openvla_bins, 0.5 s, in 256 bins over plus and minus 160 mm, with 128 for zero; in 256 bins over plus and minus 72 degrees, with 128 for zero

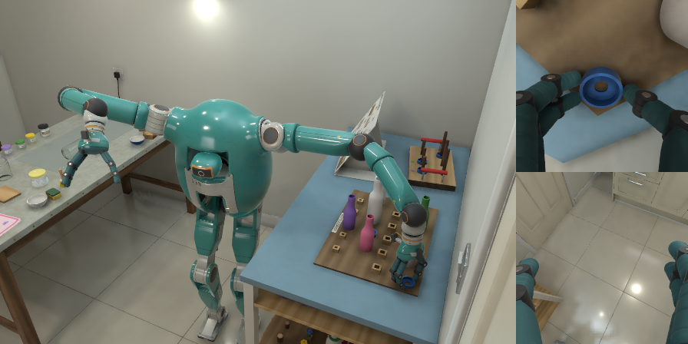R -495 24 1311, 6 94 -32, -100 5 -6, 126, tips 0 -75 146, 12 74 147, -12 74 147. L 473 338 1389, 6 91 41, 91 -22 34, 41, tips 0 30 145, 12 -29 147, -12 -29 147. Base. Camera 1037, -1 -86 -51

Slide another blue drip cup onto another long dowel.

128 128 128 128 128 128 255 128 128 128 128 128 128 128 128 128 128 128 128 128 128 128 45 128 123 127 128 131 127 128 131 127 128 128 128
